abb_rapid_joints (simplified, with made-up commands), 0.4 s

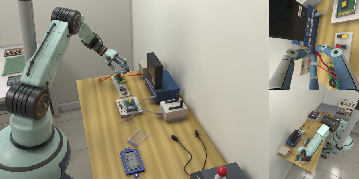R joints -77 54 79 -66 71 -47, 295 531 126, 76 -22 -61, -59 18 -79, 7, tips 0 -9 145, 12 4 145, -12 5 146. Torso joints 275. Base. Camera 386 -784 920, -3 82 -58, 100 2 -3
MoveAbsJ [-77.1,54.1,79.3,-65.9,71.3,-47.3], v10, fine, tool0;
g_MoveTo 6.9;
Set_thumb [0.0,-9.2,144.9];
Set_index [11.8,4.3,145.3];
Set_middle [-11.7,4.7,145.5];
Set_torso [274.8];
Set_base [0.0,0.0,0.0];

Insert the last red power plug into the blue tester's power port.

MoveAbsJ [-70.4,49.5,96.3,-92.2,51.7,-40.4], v300, fine, tool0;
g_MoveTo 0.0;
Set_thumb [0.0,-9.0,144.8];
Set_index [7.6,4.5,144.3];
Set_middle [-7.3,4.5,143.6];
Set_base [-0.1,0.0,0.0];
